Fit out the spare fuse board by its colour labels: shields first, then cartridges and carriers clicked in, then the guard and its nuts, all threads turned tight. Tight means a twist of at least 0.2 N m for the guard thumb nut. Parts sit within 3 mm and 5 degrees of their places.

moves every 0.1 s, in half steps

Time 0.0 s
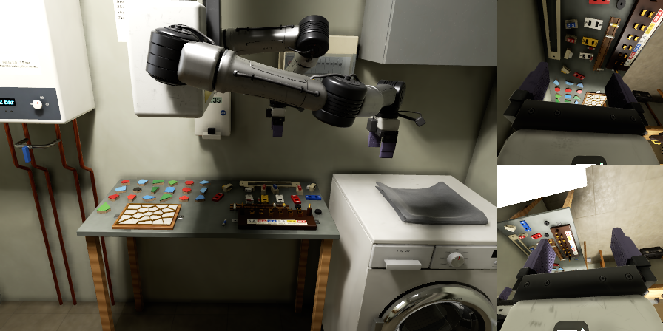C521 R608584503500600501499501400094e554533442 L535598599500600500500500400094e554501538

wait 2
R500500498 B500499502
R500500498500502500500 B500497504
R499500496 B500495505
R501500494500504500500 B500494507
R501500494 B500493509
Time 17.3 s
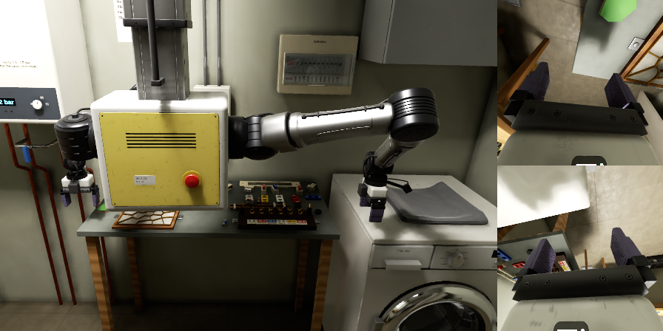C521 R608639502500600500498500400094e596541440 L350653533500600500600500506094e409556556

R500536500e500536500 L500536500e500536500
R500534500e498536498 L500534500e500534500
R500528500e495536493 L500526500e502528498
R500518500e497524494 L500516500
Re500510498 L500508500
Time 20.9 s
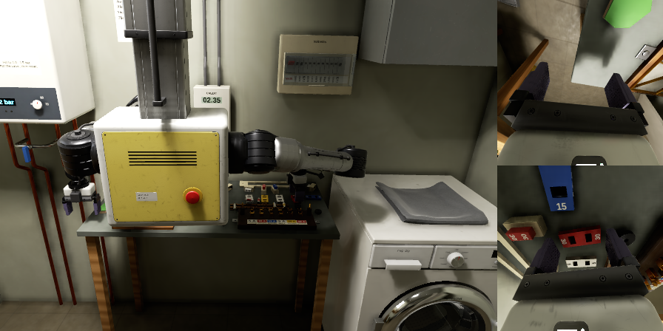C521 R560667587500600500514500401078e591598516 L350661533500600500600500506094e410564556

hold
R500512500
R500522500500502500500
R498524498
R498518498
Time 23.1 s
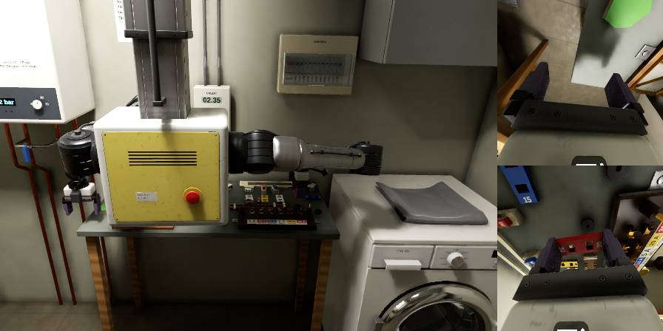C521 R559656570500600500508500400067e598590503 L350661533500600500600500506094e410564556

R494500395498510500500
R494502397500508500500
R494506405500508500500
R495516432
R497526466
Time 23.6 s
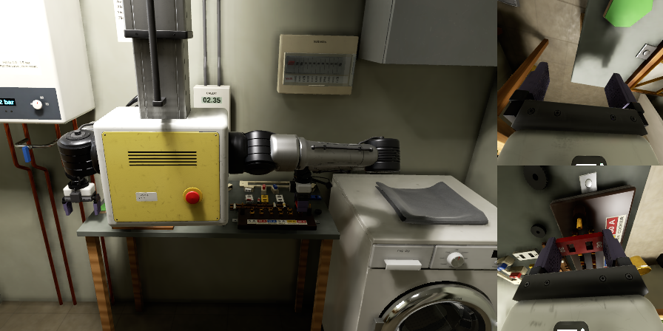C521 R558659547500600500502500400067e603581487 L350662533500600500600500506094e410564556

R500520490
hold
R502500500500502500500
R500500500
R500500500
hold
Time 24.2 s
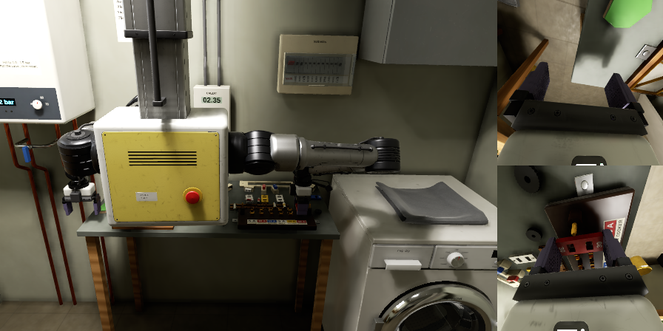C521 R558660546500600500501500400067e603582487 L350661533500600500600500506094e410564556

R500500500
R498502500
R498506500
R500508500
R500512500
R500514500
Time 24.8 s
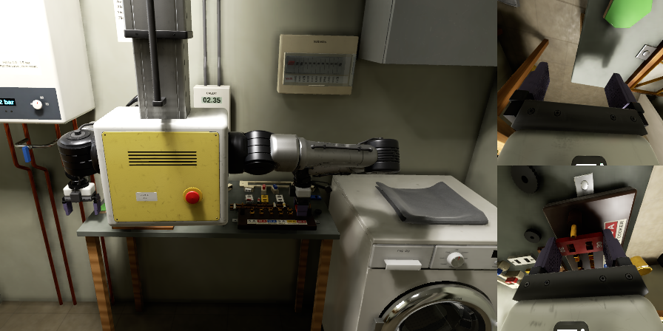C521 R557662546500600500501500400067e603582487 L350661533500600500600500506094e410564556

hold
hold
R500500500
hold
R500502500
R500506500
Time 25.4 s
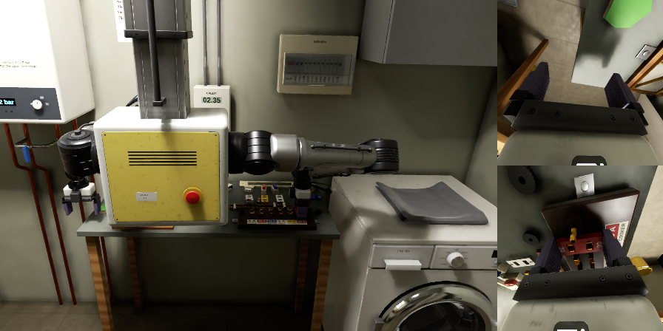C521 R557664546500600500501500400067e603583488 L350661533500600500600500506094e410564556

R500512500
R500514500
R500512500500500500510
R500508500500500500508
hold
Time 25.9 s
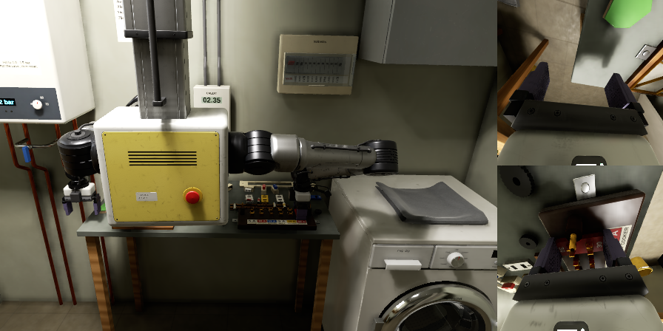C521 R557666546500600500501500400071e603584489 L350661533500600500600500506094e410564556

R500502500
hold
hold
R500496500
R498476502
R494456509500500500503
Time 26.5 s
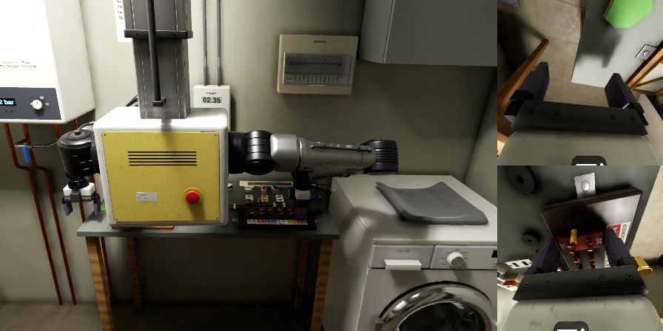C521 R557664546500600500501500400075e603583488 L350661533500600500600500506094e410564556

R474458534500502500500
R453470560
R437486577e475542580
R434494582500502500500e466546588
R436498582e460546587
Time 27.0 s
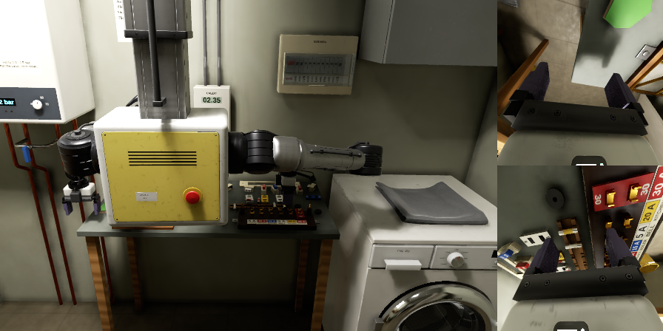C521 R543657564500600500499500400078e598591503 L350661533500600500600500506094e410564556

R436502580
R434502582500502500500
R436504580
R446518567
R457532553
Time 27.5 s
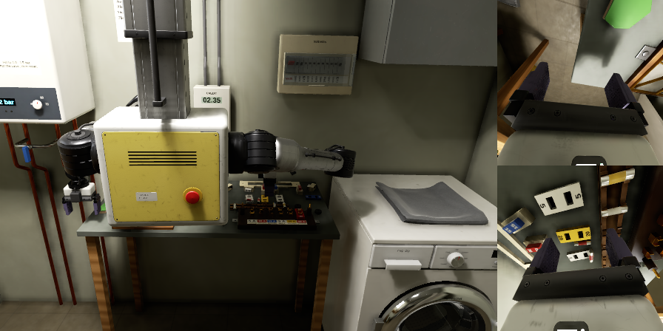C521 R527660584500600500498500400078e584601524 L350661533500600500600500506094e410564556

R475540529
R490540512
R500526502
hold
R502500500500502500500
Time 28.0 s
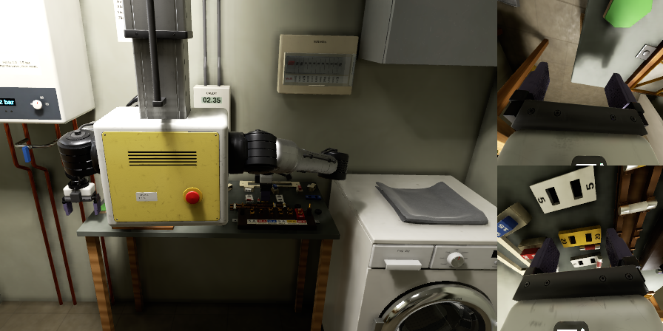C521 R525667586500600500498500400078e580606528 L350661533500600500600500506094e410564556

hold
R500500500500500500500
R500502500
R498512498
R498522498
R498524498
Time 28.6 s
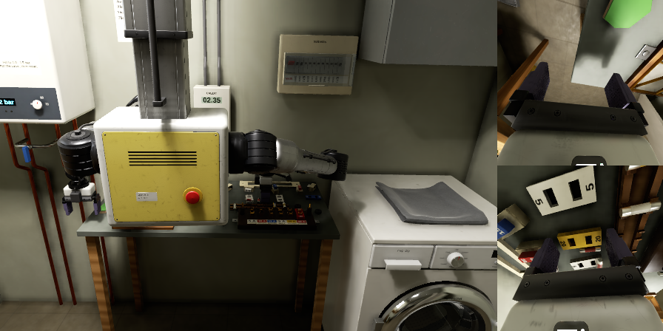C521 R525668586500600500497500400078e579607528 L350661533500600500600500506094e410564556

R500518500
R500510500
R500504500
hold
R500500500500500500485
hold
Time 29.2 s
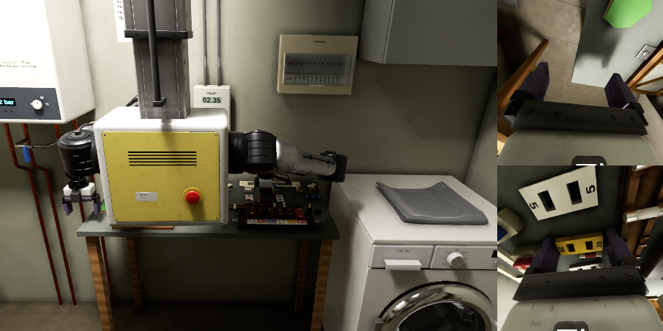C521 R525672586500600500498500400078e579608528 L350661533500600500600500506094e410564556

hold
hold
hold
hold
R500496500
R502474500
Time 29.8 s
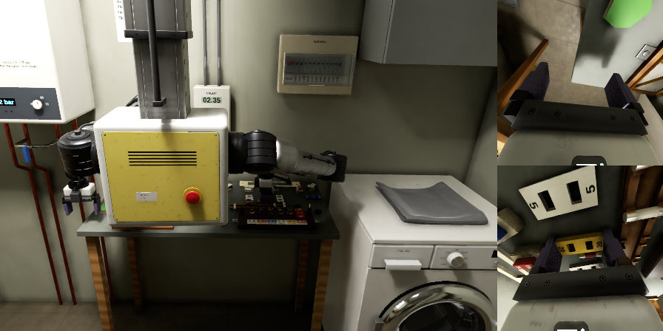C521 R525671586500600500498500400067e579608528 L350661533500600500600500506094e410564556

R503450495
R515436475
R527438452
R541460427500498500500
R550486413
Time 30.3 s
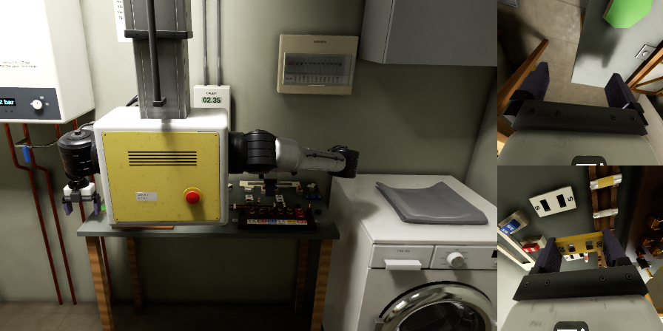C521 R530658577500600501498501400067e588600520 L350661533500600500600500506094e410564556

R553500406498498500500
R553502404498498500500
R551500407
R550502411500498500500
R540510431
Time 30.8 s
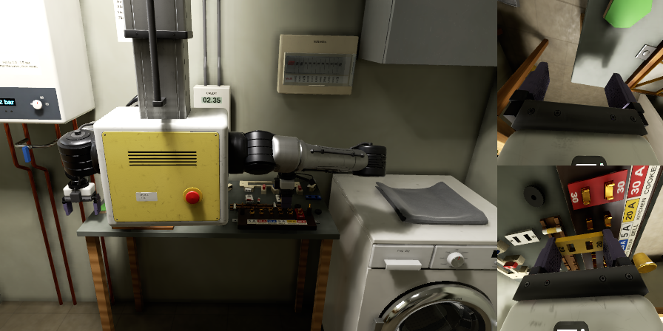C521 R543658554500600500500500400067e600589497 L350661533500600500600500506094e410564556

R524518457
R511512482
R503504495
hold
hold
R498502500500498500500
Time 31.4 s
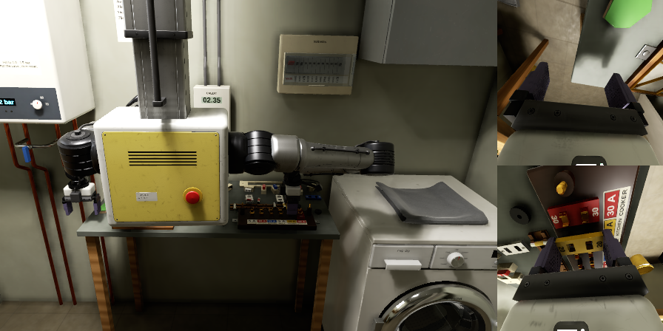C521 R548660546500600500500500400067e602586492 L350661533500600500600500506094e410564556

R498504502
R500506502
R500508500
R500512498
R500514500
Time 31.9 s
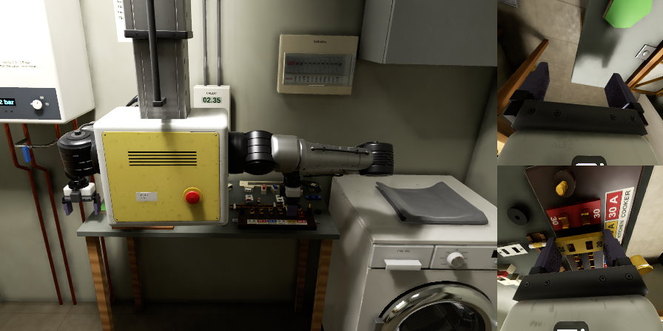C521 R548662546500600500501500400067e602587492 L350661533500600500600500506094e410564556

R500510500
hold
hold
hold
R500506500
R500512500
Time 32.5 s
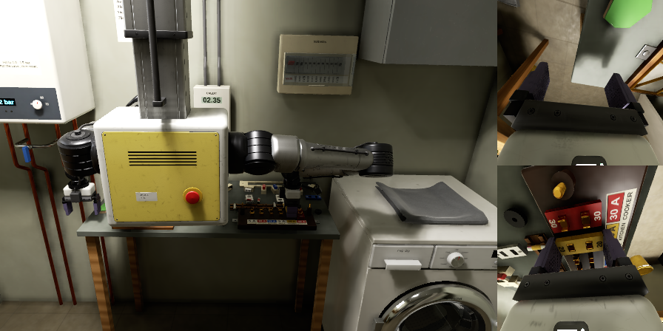C521 R548663546500600500501500400067e602588493 L350661533500600500600500506094e410564556

R500514500
R500512500500500500510
R500508500500500500508
hold
hold
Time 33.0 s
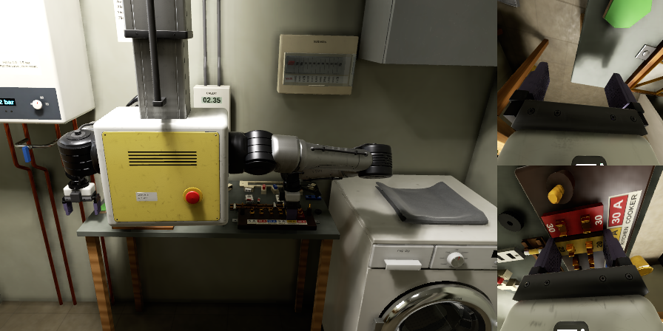C521 R548666546500600500501500400067e601589493 L350661533500600500600500506094e410564556

hold
hold
R500496502
R501476504
R498454513
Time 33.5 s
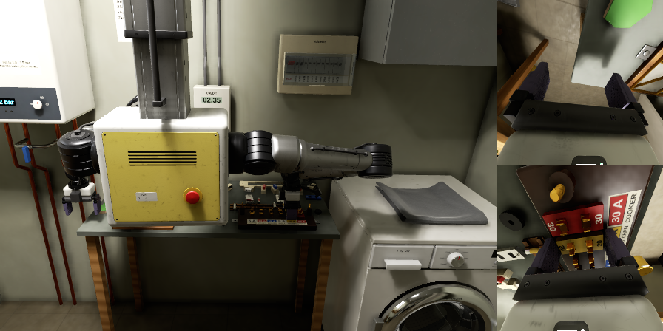C521 R547664546500600500501500400075e602588493 L350661533500600500600500506094e410564556

R494456544500500500503
R488472578e484518552
R484486599498498500500
R486494605
R488502604500498500500
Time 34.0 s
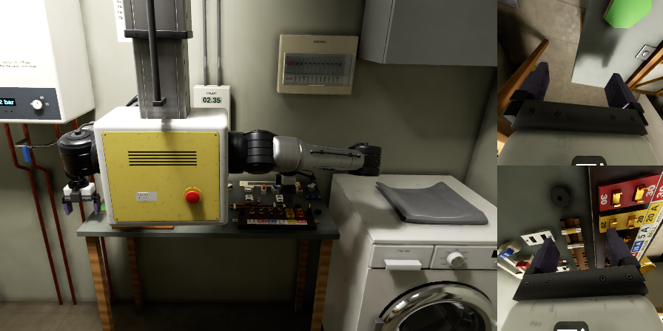C521 R545658566500600499502499400078e597593506 L350661533500600500600500506094e410564556

R487506602502498500500
R487518590502498500500
R490530573
R496540542
R499542515
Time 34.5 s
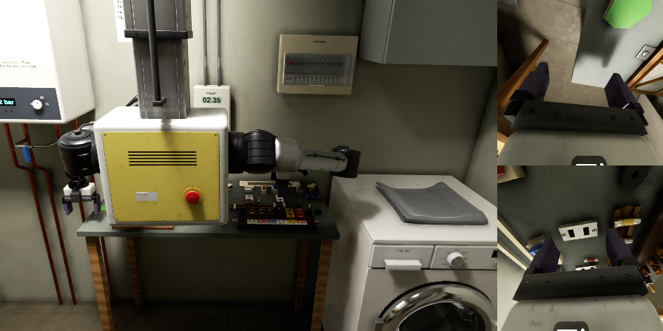C521 R542663587499600500503500400078e586601521 L350661533500600500600500506094e410564556

R500528500
hold
hold
R502500500
R502504500
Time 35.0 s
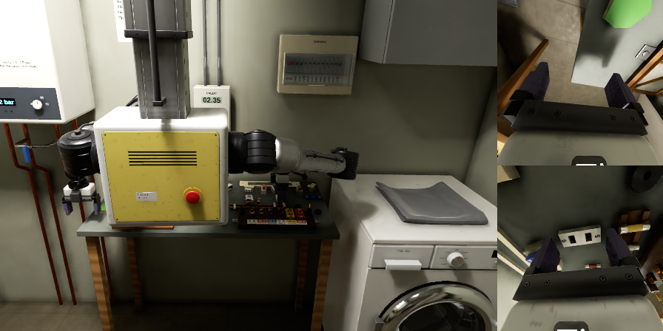C521 R542667587500600500503500400078e586602521 L350661533500600500600500506094e410564556

R500514500
R498522500
R498524500
R500518498
R500510500
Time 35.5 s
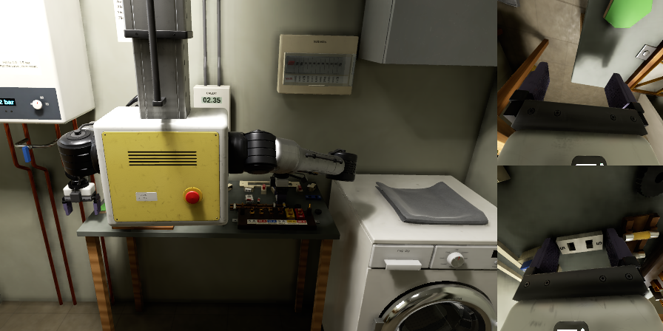C521 R542671587500600500503500400078e585604521 L350661533500600500600500506094e410564556

hold
hold
R500500500500500500485
hold
hold
hold
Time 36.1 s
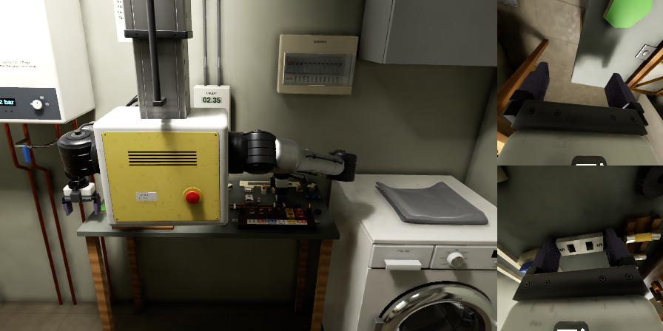C521 R542672587500600500503500400075e585604521 L350661533500600500600500506094e410564556

hold
hold
R500496500
R500476498
R499452496
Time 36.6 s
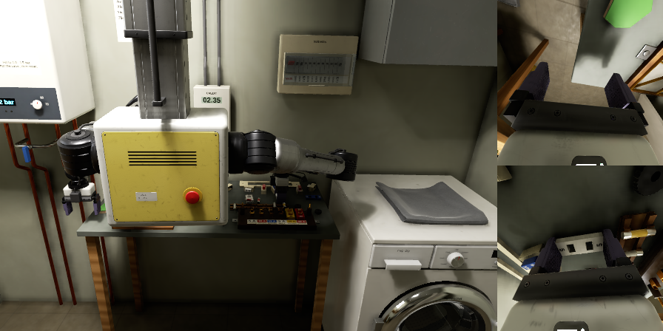C521 R541670587500600500503500400067e585604521 L350661533500600500600500506094e410564556

R498436480
R498436456
R494458428
R492486408498502500500
R491500400
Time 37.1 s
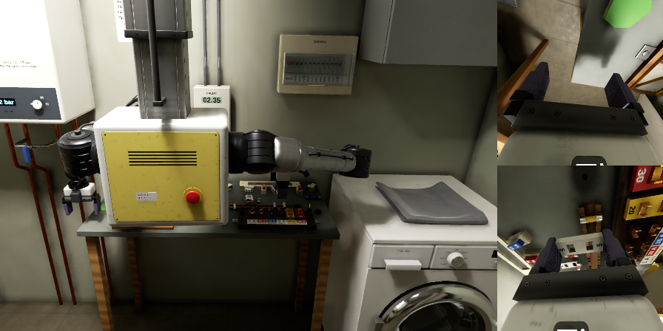C521 R540657573500600500503500400067e593597512 L350661533500600500600500506094e410564556

R491502398500502500500
R491502400500502500500
R492504406498502500500
R494510428
R496516456
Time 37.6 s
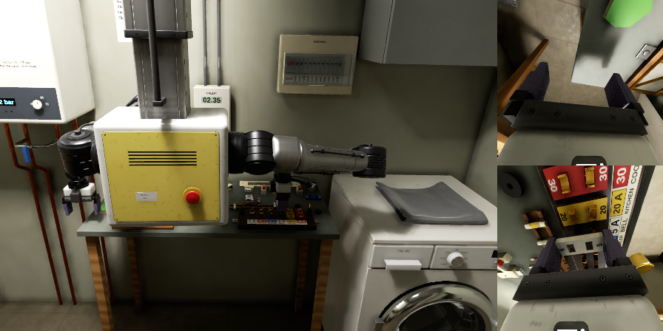C521 R538659547500600500501500400067e599591499 L350661533500600500600500506094e410564556

R498514480
hold
R500500500
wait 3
R500502502
R500506502
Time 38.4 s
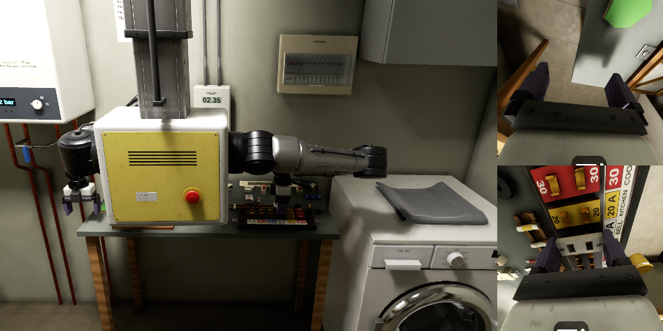C521 R538660546500600500501500400067e600591498 L350661533500600500600500506094e410564556

R500510500
R500512498
R500514500
R500510500
hold
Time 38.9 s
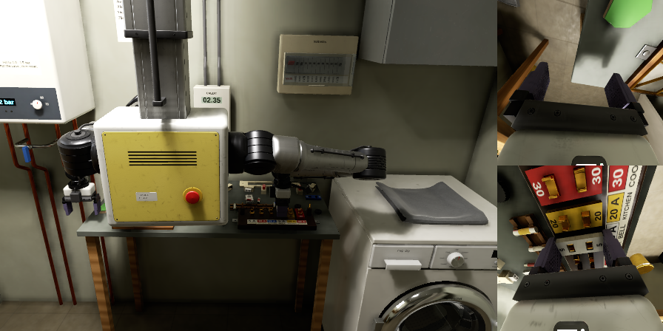C521 R538663546500600500501500400067e599592498 L350661533500600500600500506094e410564556

hold
R500506500e499498504
R500512500e499498506
R500514502
R500512500500500500510
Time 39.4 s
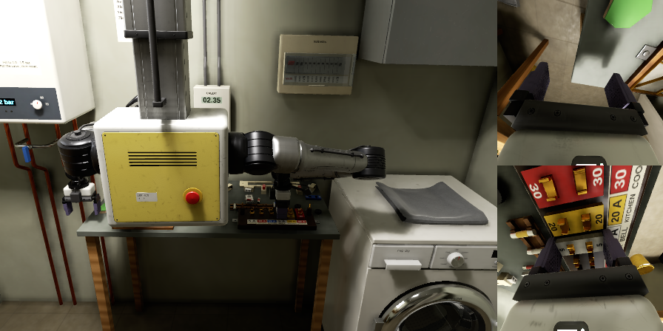C521 R538665546500600500501500400067e599592499 L350662533500600500600500506094e410564556

R500508500500500500508
hold
hold
R500496500
R502474502500498500500
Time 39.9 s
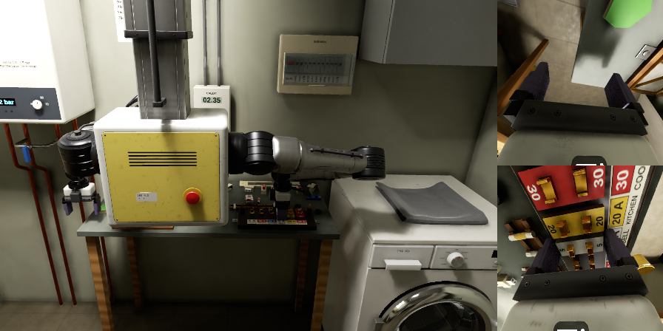C521 R538666546500600500501500400075e599593499 L350661533500600500600500506094e410564556

R505454507500494500500
R518458521500482500500
R531472533500470500503
R536486538500464500500
R534496538500462500500
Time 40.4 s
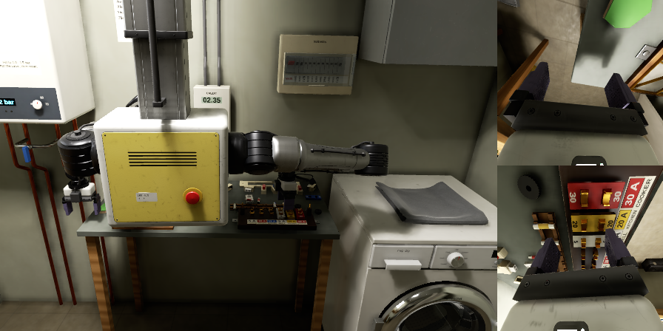C521 R544658552500600500521500402075e600589498 L350661533500600500600500506094e410564556

R534500538500462500500
R534500538500462500500
R536500538500462500500
R536500538500464500500
R536500540500464500500
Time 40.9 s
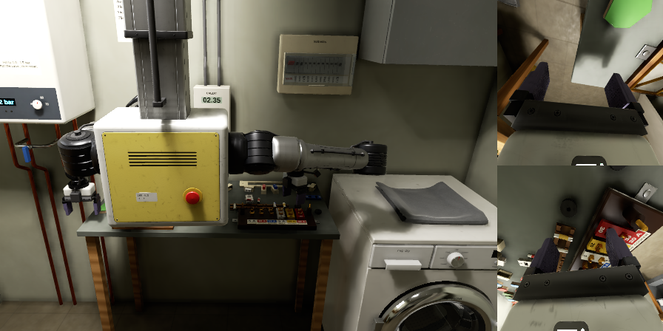C521 R553658562500600500553500415078e600589499 L350661533500600500600500506094e410564556

R534500540500462500500
R534500538500462500500
R536500538502462500500
R536500538502462500500
R534500538500464500500
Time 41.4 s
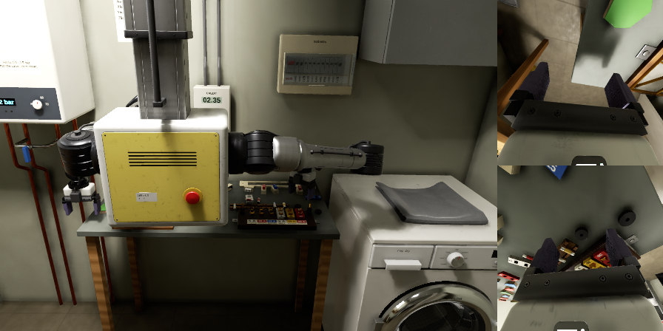C521 R563658573500600500579500439078e598590503 L350661533500600500600500506094e410564556

R534500538500464500500
R534500538500462500500
R536502538500462500500
R536502538500462500500
R536502538500464500500
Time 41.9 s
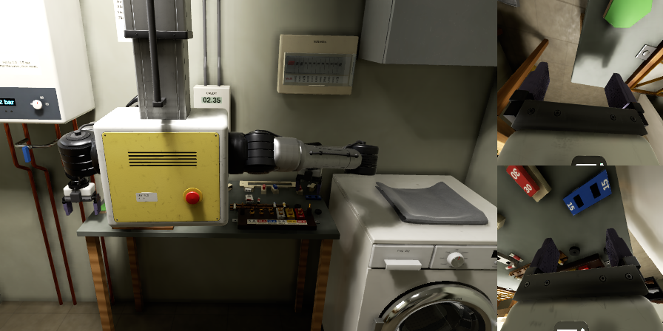C521 R571658582499600500594500466078e596592508 L350661533500600500600500506094e410564556

R534506538502464500500
R532516537502464500500
R528528531500468498500e483508530
R518538521500480498500
R508538511502490500500
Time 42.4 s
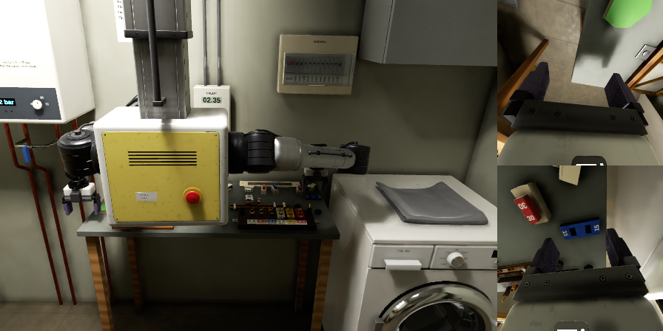C521 R580663592500600500600500498078e592595515 L350661533500600500600500506094e410564556

R504526501
hold
hold
R500500500
R500504500
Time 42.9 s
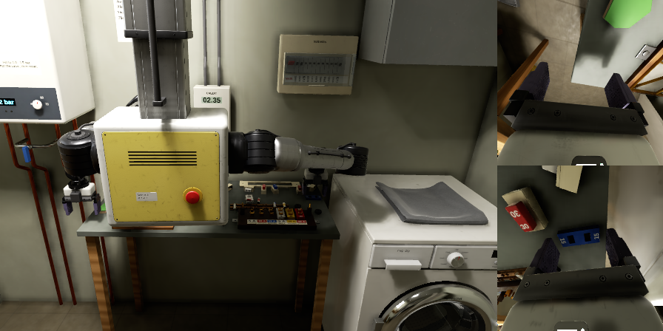C521 R580667593500600500600500500078e591596515 L350661533500600500600500506094e410564556

R498512500
R498522500
R498524500
R498518500
R500510500
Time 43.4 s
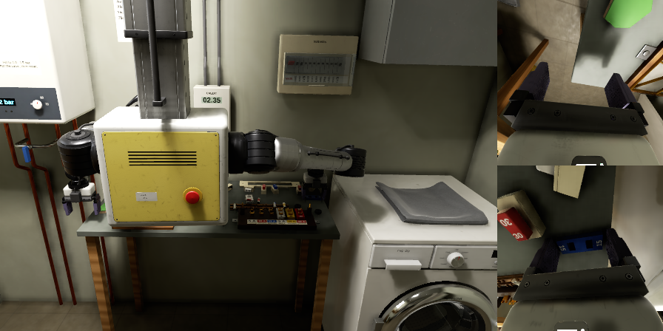C521 R580671593500600500600500499078e590598516 L350661533500600500600500506094e410564556

hold
hold
R500498500500500500485
hold
hold
hold
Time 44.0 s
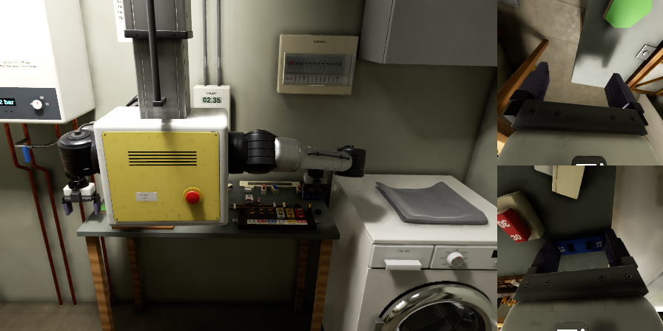C521 R580672593500600500600500499070e590598516 L350661533500600500600500506094e410564556

hold
hold
R500496500
R498476498500502500500
R493454495500506500500
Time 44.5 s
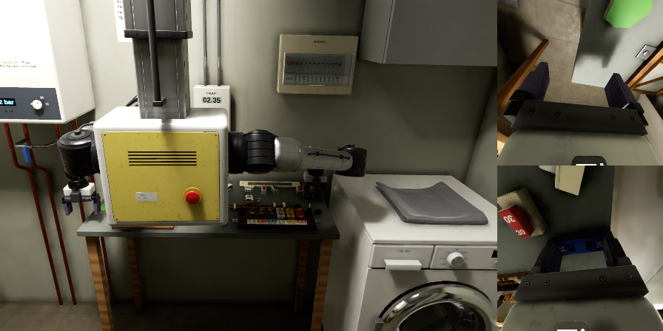C521 R579668592500600500600500498067e591597516 L350661533500600500600500506094e410564556

R482442483500516500500
R468444472498528500500
R461462465498534500500
R458480463500536500500
R458494461500536500500
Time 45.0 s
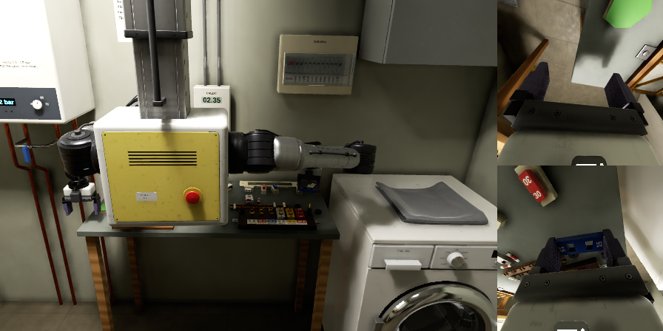C521 R570658584500600500596500471067e595592510 L350661533500600500600500506094e410564556

R458498461500536500500
R458500463500536500500
R458500463500536500500
R460500463498536500500
R458500461498538502500
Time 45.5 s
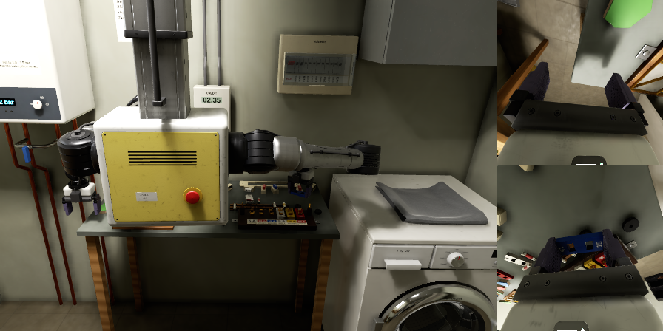C521 R559658574500600500581500441067e597591505 L350661533500600500600500506094e410564556

R458500461500538502500
R458500463500536500500
R458500463500536500500
R458500463500536500500
R460500463500536500500
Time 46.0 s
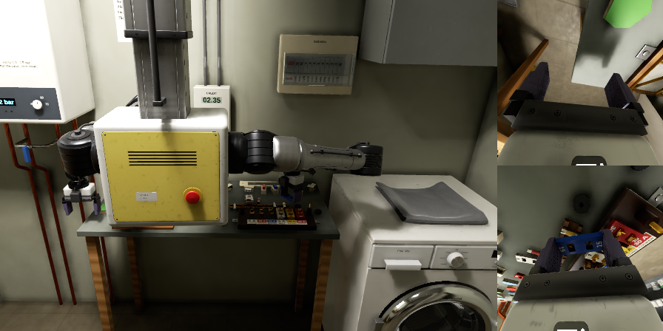C521 R549658565500600500559500419067e598591503 L350661533500600500600500506094e410564556

R458500463500536500500
R458500463500536500500
R458500463500536500500
R458500461500536500500
R458500461500536500500
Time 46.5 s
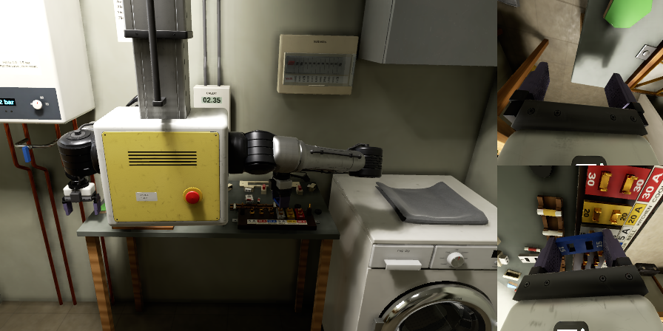C521 R537658553500600500526500403067e598592502 L350661533500600500600500506094e410564556

R458500463498536500500
R461502465498534500500
R468510474500528500500
R480516481500518500500e496506509
R490512490500508502500
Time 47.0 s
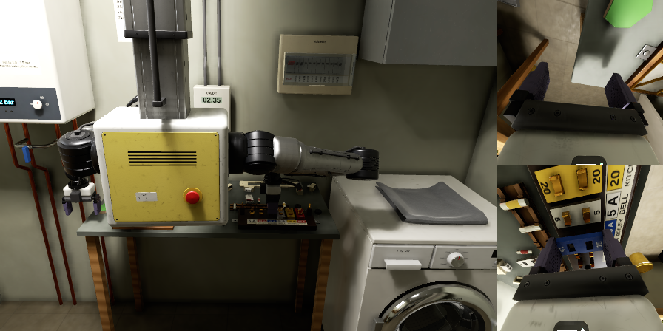C521 R529660546500600500501500400067e597595504 L350661533500600500600500506094e410564556

hold
hold
hold
R500502500
hold
R500506500
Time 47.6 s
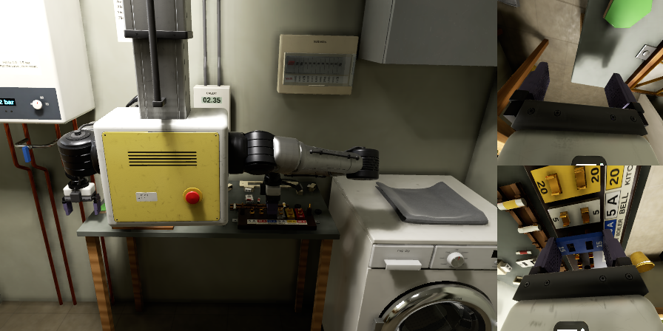C521 R529660546500600500501500400067e597595504 L350661533500600500600500506094e410564556

R500508500
R500512500
R500514500
R500510500
hold
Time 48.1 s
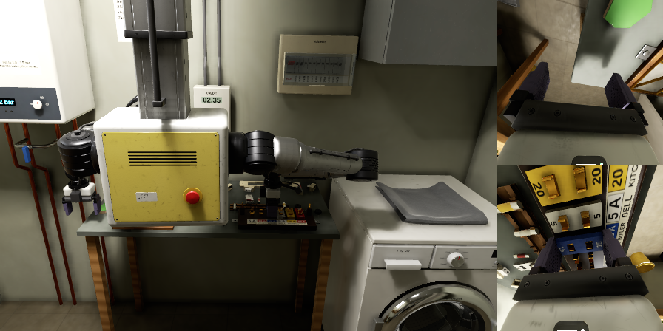C521 R529663546500600500501500400067e596597504 L350661533500600500600500506094e410564556

R500500500500502500500
hold
hold
R500506502
R500512502
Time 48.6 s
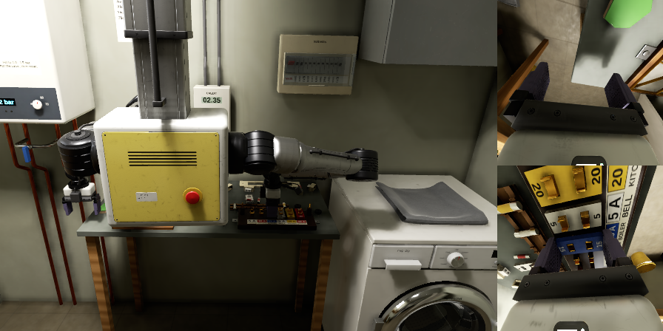C521 R529664546500600500500500400067e596597505 L350661533500600500600500506094e410564556

R500514500
R500512500500500500510
R500506500500500500508
hold
hold
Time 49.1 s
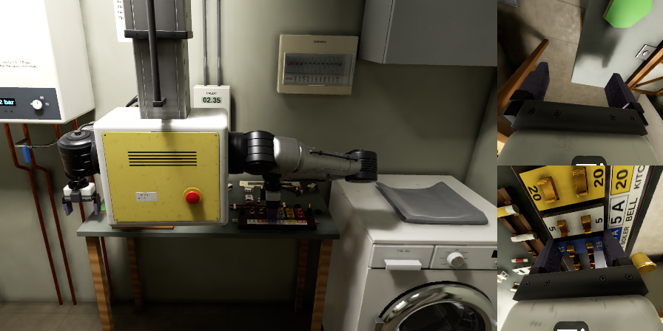C521 R529666546500600500500500400067e596598505 L350661533500600500600500506094e410564556

hold
hold
R500498500
R498478500
R493454505
